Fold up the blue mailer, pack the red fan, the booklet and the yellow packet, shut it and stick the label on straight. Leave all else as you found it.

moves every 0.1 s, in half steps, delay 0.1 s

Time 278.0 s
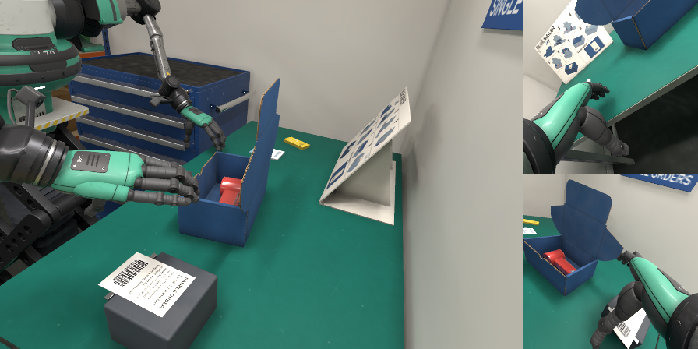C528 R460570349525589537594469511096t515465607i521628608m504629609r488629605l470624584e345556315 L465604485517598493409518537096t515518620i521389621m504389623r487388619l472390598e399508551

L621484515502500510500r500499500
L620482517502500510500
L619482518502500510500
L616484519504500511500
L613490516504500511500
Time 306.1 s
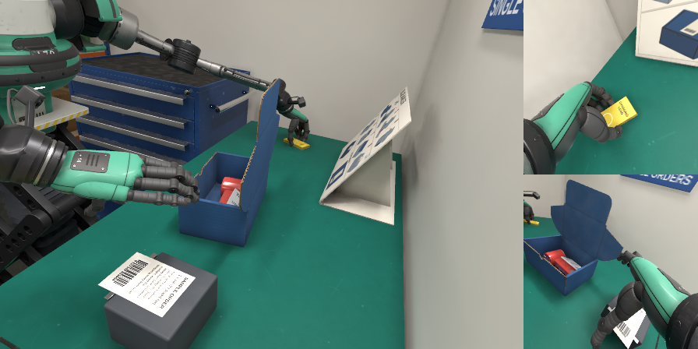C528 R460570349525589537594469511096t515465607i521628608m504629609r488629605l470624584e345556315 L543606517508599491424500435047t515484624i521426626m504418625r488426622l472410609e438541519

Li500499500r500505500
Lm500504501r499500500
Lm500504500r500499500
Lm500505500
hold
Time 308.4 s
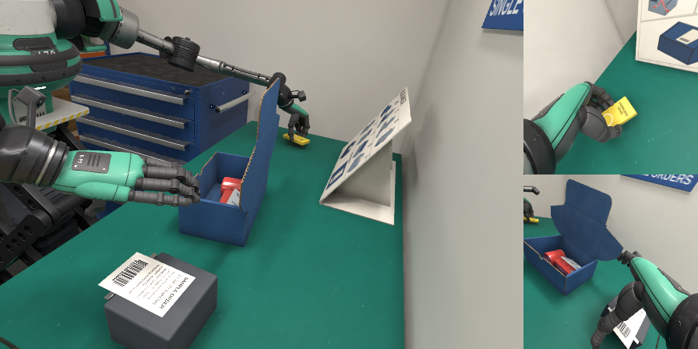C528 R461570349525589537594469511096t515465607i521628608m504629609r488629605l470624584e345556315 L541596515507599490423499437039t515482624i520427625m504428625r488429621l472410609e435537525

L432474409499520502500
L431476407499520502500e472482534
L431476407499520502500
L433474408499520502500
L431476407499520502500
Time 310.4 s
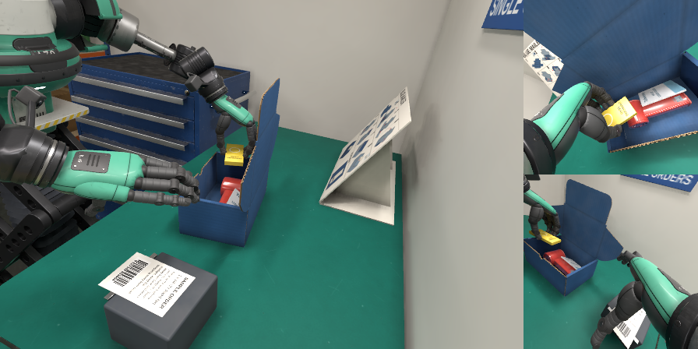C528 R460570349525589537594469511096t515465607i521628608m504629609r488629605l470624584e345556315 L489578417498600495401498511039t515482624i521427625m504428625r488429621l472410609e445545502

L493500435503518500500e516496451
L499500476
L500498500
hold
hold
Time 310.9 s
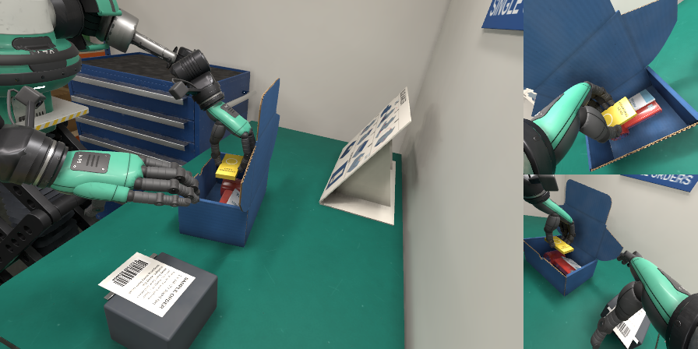C528 R460570349525589537594469511096t515465607i521628608m504629609r488629605l470624584e345556315 L488578406497600497402498521039t514482624i522427625m504428625r488429621l472410609e447544495

hold
L512540504
L521574509
L517572511
L506544505
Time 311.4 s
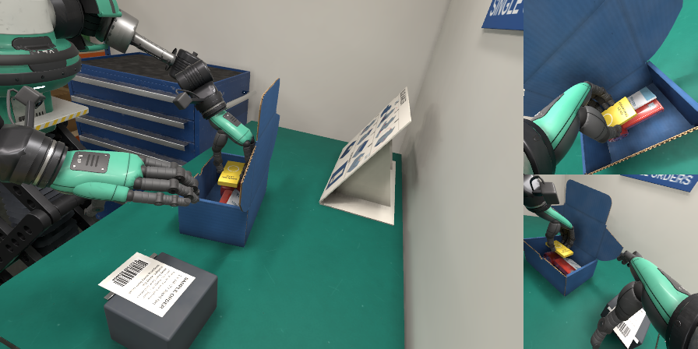C528 R460570349525589537594469511096t515465607i521628608m504629609r488629605l470624584e345556315 L491587407497600497402498521039t514482624i522427625m504428625r488429621l472410609e445548496

L502520501t501483497i499508499m500506498
hold
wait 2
Lt501487498i500507499m500505499
Lt500496500i500502500m500502500r500501500
Lt500501500i500499500m500499500r500499500
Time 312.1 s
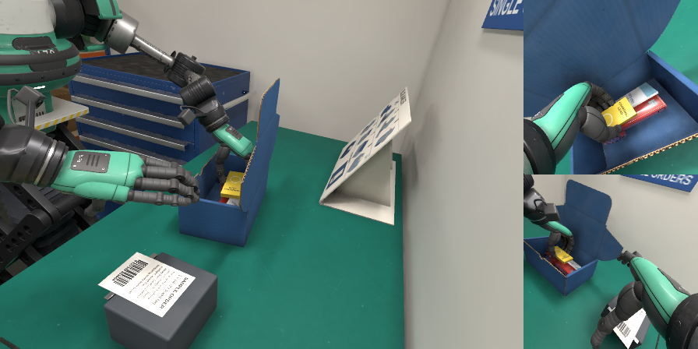C528 R460570349525589537594469511096t515465607i521628608m504629609r488629605l470624584e345556315 L491591407497600497402498521040t515483624i521427625m504428625r488429621l472410609e444549496

Lt500501500i500499500m500499500r500498500l500499499
Lt500501500i500498500m500498500r500497500l500498499
Lt500502500i500497500m500497500r500497500l500496499
Lt500505500i500493500m500492500r500493500l500493498
Lt500510500i500489500m500487500r500487500l500493497
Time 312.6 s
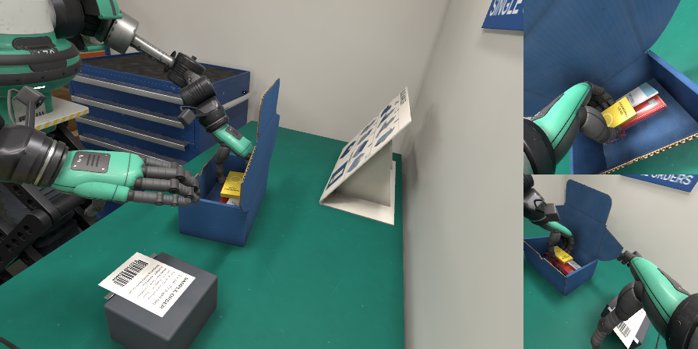C528 R460570349525589537594469511096t515465607i521628608m504629609r488629605l470624584e345556315 L491591407497600497402498521046t514486624i521424625m504425625r488426621l473408608e444549496

Lt500513500i500486500m500485500r500485500l500492496
Lt500509500m500488500r500488500
Lm500491500r500493500
Lm500494499l499496498
Lt501500500m500495499l499498499
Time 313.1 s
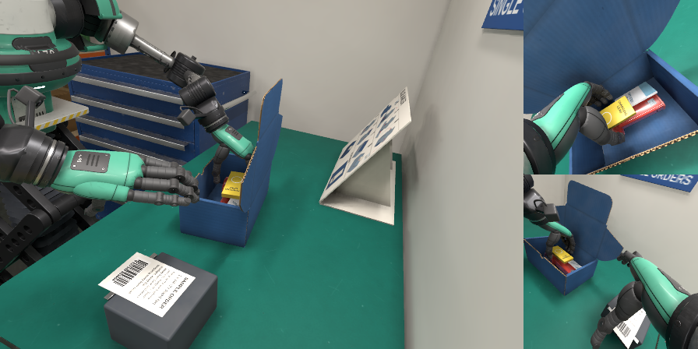C528 R460570349525589537594469511096t515465607i521628608m504629609r488629605l470624584e345556315 L491591407497600497402498521074t514498624i521409626m504409626r488409622l473402606e444549496

Lm500497499l499499500
L500494500l499500500
L497470500m500499500l500501501
L494444501m500501500l500503501
L494432501m500502500l500504502e514474501
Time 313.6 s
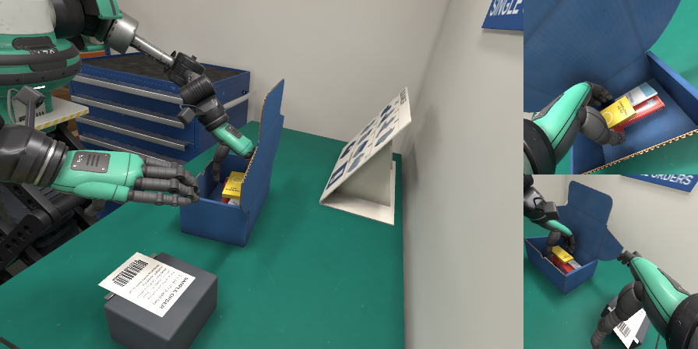C528 R460570349525589537594469511096t515465607i521628608m504629609r488629605l470624584e345556315 L491587407498600496402499520076t515498624i521409626m504405625r488408622l472402606e445547496

L492436501m500503500l500503501e514474501
L496458502
hold
L500498500
hold
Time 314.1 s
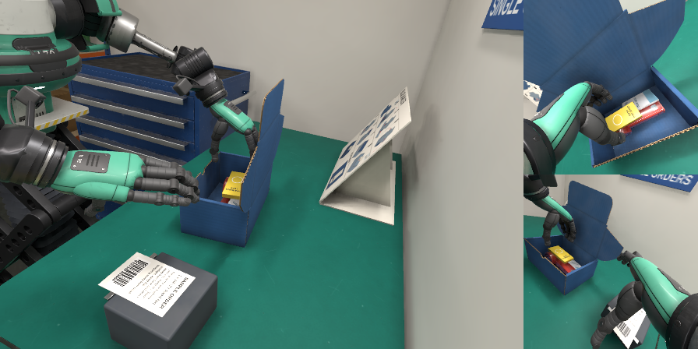C528 R460570349525589537594469511096t515465607i521628608m504629609r488629605l470624584e345556315 L490577408497600497402498521074t515498624i521409626m504408625r488408622l472407608e447544496

hold
Le486532489
L498500499e470562476
L498502499500500500500e461576466
L498500499e459572459
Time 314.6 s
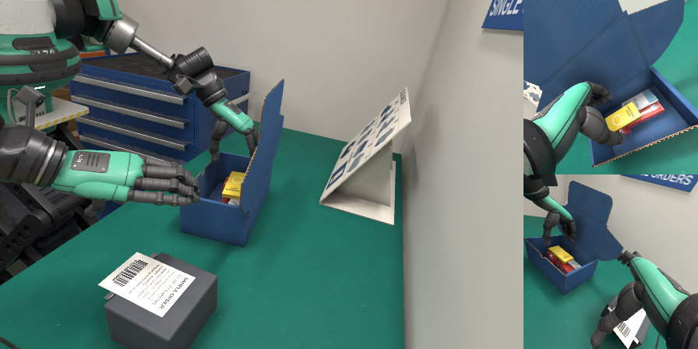C528 R460570349525589537594469511096t515465607i521628608m504629609r488629605l470624584e345556315 L490577407497600496402498521074t515498624i521409626m504408625r488408622l472407608e442553492

L498500499e454570452
Le449564446
L498500499501500498500e445558441
L498500499e445552435
Le443546431
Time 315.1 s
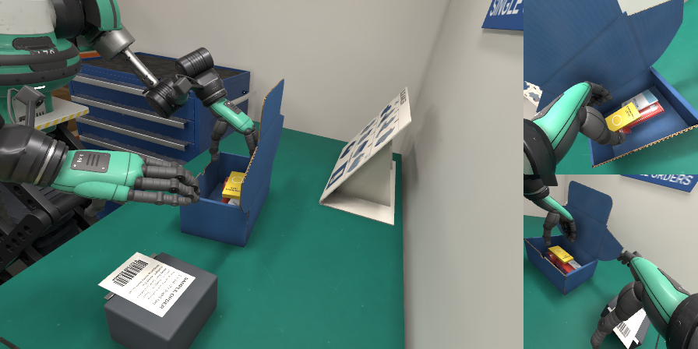C528 R460570349525589537594469511096t515465607i521628608m504629609r488629605l470624584e345556315 L490577407497600496402498521074t515498624i521409626m504408625r488408622l472407608e429569478

Le447534435
hold
hold
hold
hold
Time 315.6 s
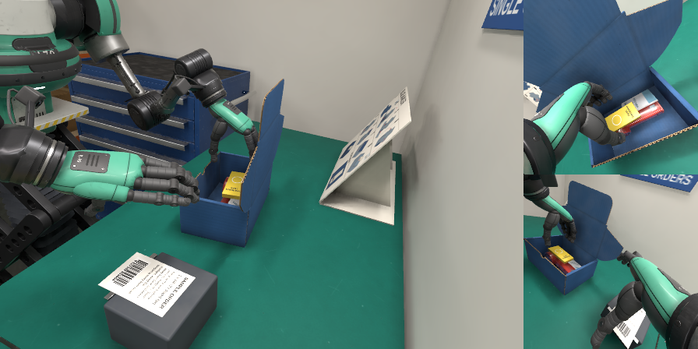C528 R460570349525589537594469511096t515465607i521628608m504629609r488629605l470624584e345556315 L490577407498600496402498521074t515498624i521409626m504408625r488408622l472407608e422574470

R516478525496506489500 L505486545489504491500e493508556
R531456551493512477500 L508474589478510482500e474520602
R539442570491516470500 L509468617472512477500e453522619
R539442570490516471500 L507468619471512479500e439520605
R541442564491516472500 L510468616471512479500
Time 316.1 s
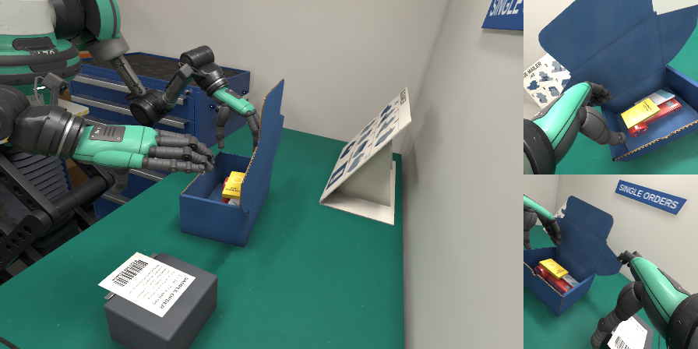C528 R468560361544585529588453504096t515465607i521628608m504629609r488629605l470624584e352563320 L492571427511597479405516527074t515498624i521409626m504408625r488408622l472407608e414578492

R542444559493514471500 L510470613472512477500
R544444561491514470500 L510470616472512477500
R542444562490516471500 L514472611473510479500e434498557
R548460564489520478500 L537480576481504479500
R553478565490522487500 L563490533486498479500
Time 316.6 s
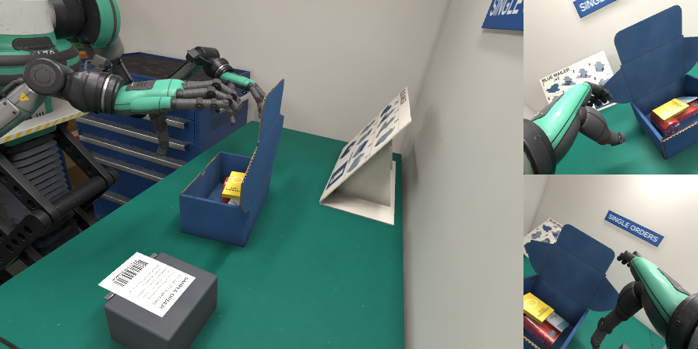C528 R481546376566574515575434497096t515465607i521628608m504629609r488629605l470624584e368574337 L497563453526586456414541529074t515498624i521409626m504408625r488408622l472407608e399578508

R557490563490522490500 L584498501492496478500
R558494565491524492500e567508582 L590500490493494479500
R557494566489524494500e570490559 L588500486496494479500
R556492568488524493500e576474540 L588498486496492479500
R555492565488524493500e579464533 L588498486495492478500
